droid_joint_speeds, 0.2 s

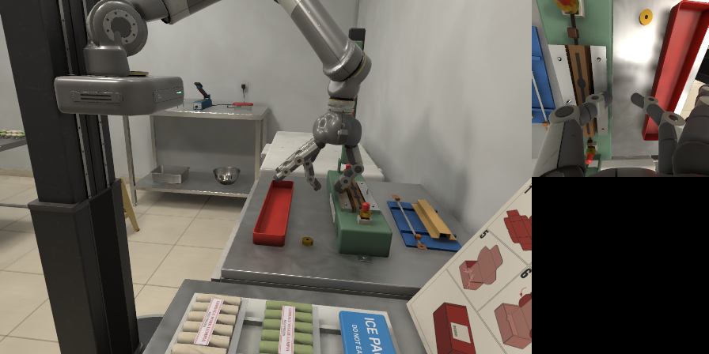R joints -37 58 -50 105 43 59 121, 578 -12 99, -5 0 -100, -100 1 5, 31, tips 0 -26 175, 30 125 157, 0 28 178, -30 125 157. Torso joints 945. Base. Camera 499 -794 366, -10 94 -32, 99 11 3

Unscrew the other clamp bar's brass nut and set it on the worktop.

[0.01, 0.08, -0.02, -0.27, -0.12, 0.18, 0.15, 0.75, 0.000, -0.012, 0.004, 0.000, 0.000, 0.000, 0.000, 0.000, 0.000, 0.000, 0.000, 0.000, 0.000, 0.000, 0.000, 0.00]
